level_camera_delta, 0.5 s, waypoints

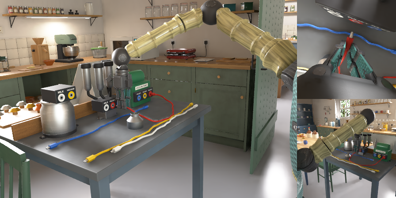R -135 353 1282, -1 100 0, 58 1 81, 16. Camera 433, -1 25 97, 100 4 0

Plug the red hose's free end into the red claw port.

R494501505500501500484
